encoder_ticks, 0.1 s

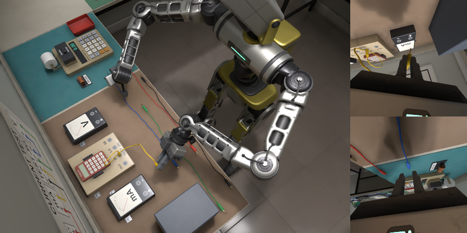R joints 68 51 -91 89 46 -99 -48, 462 -412 71, 0 -64 -77, 100 1 0, 21. L joints 75 30 -92 106 25 -84 60, 547 108 160, 75 13 -65, 20 89 40, 11. Torso joints 466. Base. Camera 703 400 1182, -28 -37 -89, -81 59 1
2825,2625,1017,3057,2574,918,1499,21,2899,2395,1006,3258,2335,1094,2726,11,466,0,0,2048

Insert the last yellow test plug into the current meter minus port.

2824,2624,1017,3055,2573,920,1499,21,2871,2411,1017,3245,2292,1170,2797,0,468,0,0,2048
